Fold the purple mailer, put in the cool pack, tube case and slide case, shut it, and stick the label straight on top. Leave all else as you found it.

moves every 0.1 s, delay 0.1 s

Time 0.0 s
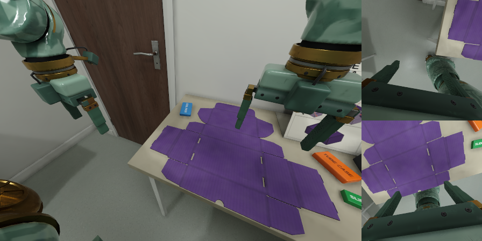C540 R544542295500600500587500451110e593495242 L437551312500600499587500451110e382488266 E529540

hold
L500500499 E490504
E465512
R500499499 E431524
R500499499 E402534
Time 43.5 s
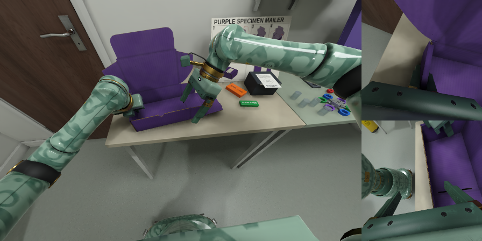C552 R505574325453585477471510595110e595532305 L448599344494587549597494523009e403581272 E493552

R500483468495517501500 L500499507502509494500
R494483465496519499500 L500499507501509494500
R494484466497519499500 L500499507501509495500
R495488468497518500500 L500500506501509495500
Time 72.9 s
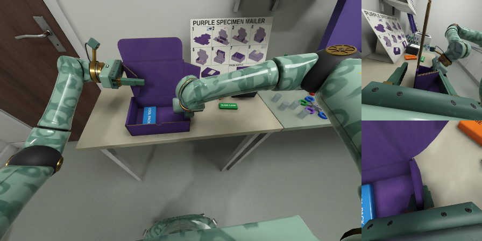C552 R503598344495588547600500510009e576531312 L467560351598518511511499401065e405576278 E493552

L499500500500500500460
hold
L499500499500499500486
hold
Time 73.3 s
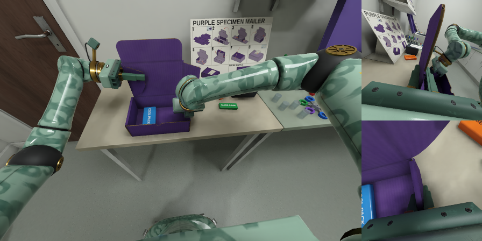C552 R503598344495588547599501510009e576531312 L467560351598517510510500401012e405576278 E493552

hold
hold
R501499500502501500540
R501499500502501500540
R500500500501500499533
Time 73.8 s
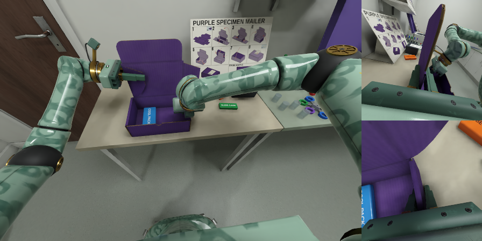C552 R503597344495588548599501510032e576531312 L466560351598517510510499401011e405576278 E493552

hold
R500496500501500500500
R500489502
R501477502501499500500
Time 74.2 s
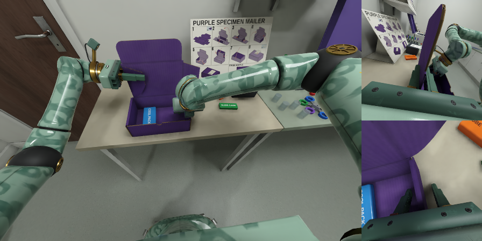C552 R503597344495587548599500510050e576531312 L466560351598517511511499401011e405576278 E493552

R503464499499497500500
R507459494497494499500
R514464488493491499500
R522476494491488498500
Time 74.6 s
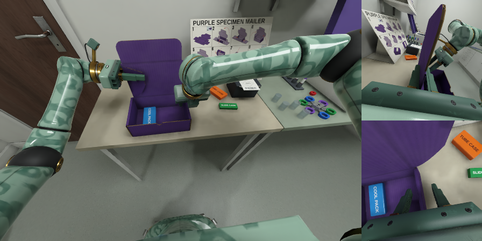C552 R506582343493589546599500517050e580523311 L466560351598517511511500401011e405576278 E493552

R529491514491488497500
R533503530491489496500 L501499500
R535507536492489496500
R535506537493489496500
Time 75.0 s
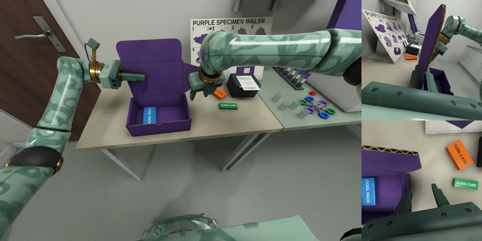C552 R518579350490594532594499533050e590523307 L466560351598517511511500401011e405576278 E493552

R535505537493489496500
R535505536492489497500
R535506536492489497500
R535505536493488496500
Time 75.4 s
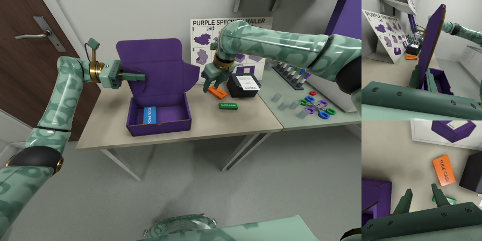C552 R533582366490598519588500548050e592528307 L467560351598517511512500401011e405576278 E493552

R534505536494488496500
R528503529495491497500
R514502515
R504499504500499498500
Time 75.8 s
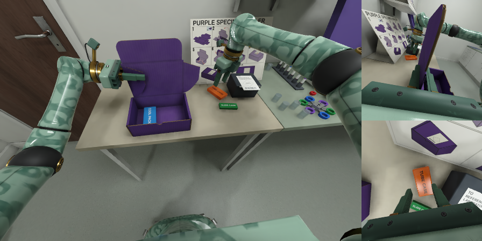C552 R546584380492599509580501560050e584532310 L467560351598517511512500401011e405576278 E493552

hold
hold
R499522499501501500524
R499543499
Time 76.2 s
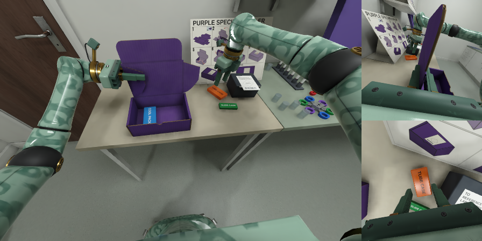C552 R546584380493599509580500561050e582532311 L467560351598517511512500401011e405576278 E493552

R500542499500501500500
R500525500
R500511499
hold
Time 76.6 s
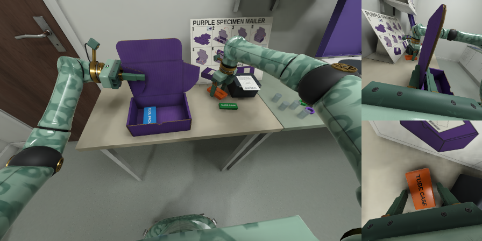C552 R546600380493599509580500560074e582539311 L467560351598517511512500401011e405576278 E493552

hold
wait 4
R499499499
hold
hold
